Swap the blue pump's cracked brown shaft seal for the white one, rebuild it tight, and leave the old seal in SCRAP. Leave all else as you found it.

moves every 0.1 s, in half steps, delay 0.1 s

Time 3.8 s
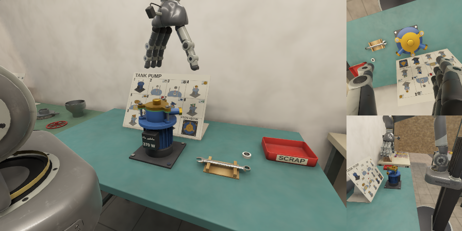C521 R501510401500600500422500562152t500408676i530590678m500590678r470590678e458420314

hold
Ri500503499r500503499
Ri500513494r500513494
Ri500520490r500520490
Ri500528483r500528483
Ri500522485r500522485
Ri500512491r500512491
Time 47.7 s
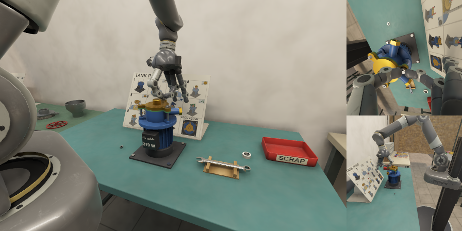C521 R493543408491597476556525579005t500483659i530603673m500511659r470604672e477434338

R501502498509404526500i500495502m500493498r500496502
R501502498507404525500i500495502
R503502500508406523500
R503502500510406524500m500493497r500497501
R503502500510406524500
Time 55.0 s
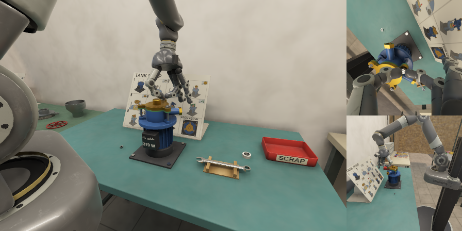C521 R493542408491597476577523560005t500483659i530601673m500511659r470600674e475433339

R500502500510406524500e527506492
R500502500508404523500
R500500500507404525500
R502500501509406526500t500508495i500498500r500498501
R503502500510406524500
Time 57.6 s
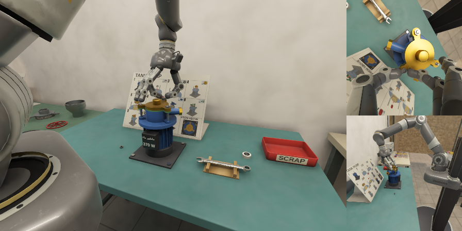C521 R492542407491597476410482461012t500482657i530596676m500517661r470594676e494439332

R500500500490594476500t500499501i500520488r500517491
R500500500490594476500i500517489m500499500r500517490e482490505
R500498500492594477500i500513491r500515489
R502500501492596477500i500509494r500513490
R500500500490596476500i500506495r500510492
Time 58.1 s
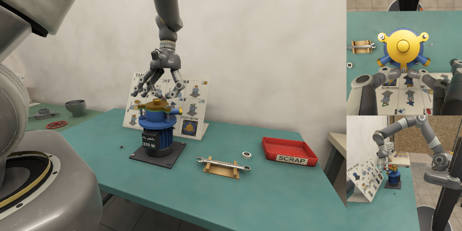C521 R493542408490597476414504550013t500481658i530618662m500517661r470617663e488437334

R500500500490594476500i500504496
R502500501490594476500i500503497
R502500501491594474500
R500500500493594475500
R501500498492596477500i500501500
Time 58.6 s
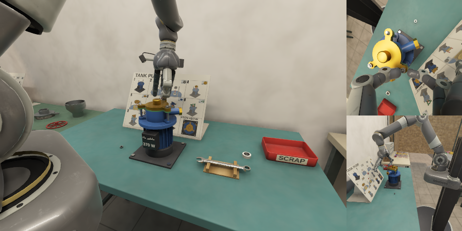C521 R493543408491597476502524597013t500480658i530624657m500517661r470624657e480434337

R501500498492594477500
R501500498492594477500e486498502
R500498500490594476500
R501498498490594476500
R500500500492596477500
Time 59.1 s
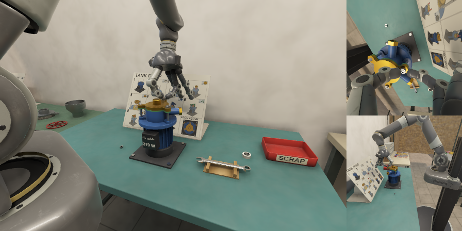C521 R493542408491596475577523560013t500480658i530625657m500517661r470624657e476434338

R500500500492596477500
R501500498490594476500
R500500497490594476500
R500500497491594474500
R500500497491594474500
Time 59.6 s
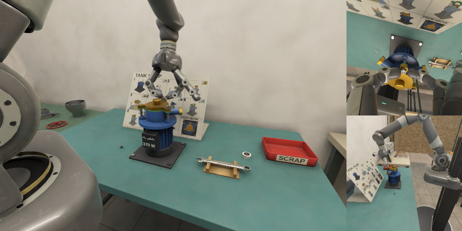C521 R493542407490597476596502471013t500480658i530625657m500517661r470624657e471433340

R498500499492594477500
R500498500492594477500
R500498500490594476500
R500500500492588477500
R499500502495554487500
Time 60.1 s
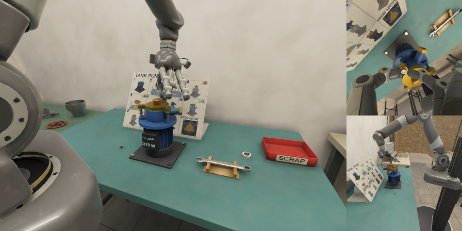C521 R493542407491597476525479405013t500480658i530625657m500517661r470624657e464432342

hold
R500500500
hold
R498500499500500500500t500504500m500495500
Rt500505500m500494500
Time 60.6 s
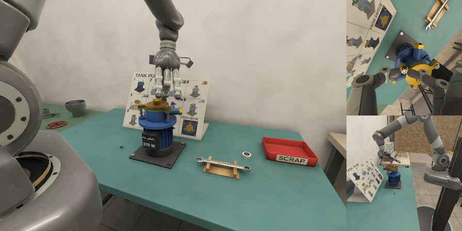C521 R493542407490597476517478404013t500481658i530625657m500517661r470624657e464432343

Rt500505500
R500500500500498500500t500504500m500499499
R500500500500494500500t500500499m500497498
R500502500503478507500t500502497i500497502m500494496r500496503e512500496
R501502498505456511500i500495504m500493497r500493506
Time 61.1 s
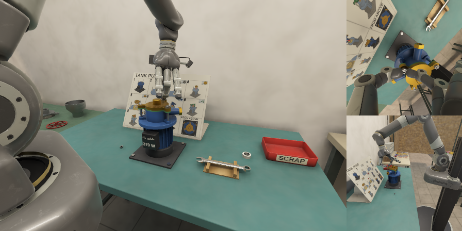C521 R493542407490597476525479406006t500484658i530624658m500514660r470623658e464432342

R503500500507432517500t500503498i500493506m500492496r500492506
R502500501508412523500i500492506r500492506
R503502502508406523500t500504498i500492506m500492496r500492506
R503502502510406524500t500505497i500492506m500491496r500492505
R500502503510406524500i500492505r500492505
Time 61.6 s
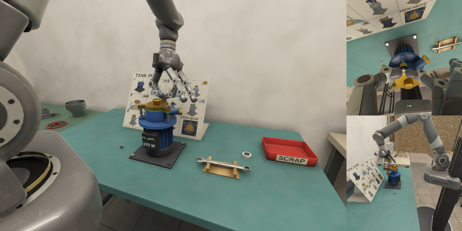C521 R493542407491597476589497454006t500483658i530613666m500512660r470611667e469432340

R500502503510404524500t500506497i500492505m500490496r500492505
R500502503510404524500i500492505r500492504
R500502503508404523500i500492505m500491496r500492504
R499502502508406523500t500507496i500492504r500492504
R499502502509406526500
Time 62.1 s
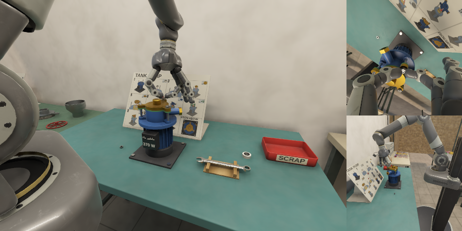C521 R493542408491597476588519544005t500483659i530601674m500511659r470599674e474433339

R500502500509404526500i500496502r500496503e527506492
R500502500508406523500t500507495i500496502m500492497
R500502500508406523500
R500502500510406524500
R500502500509406526500
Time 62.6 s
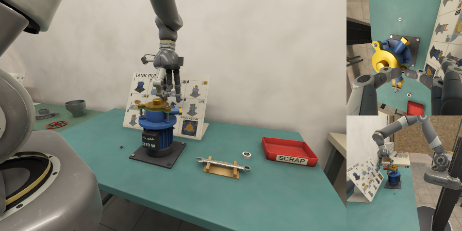C521 R493542408491597476521525595005t500482659i530595676m500511659r470596676e479434337

R500502500507404525500
R500502500508404523500
R501502498510404524500
R503502500510404524500
R503502500508406523500e529510493
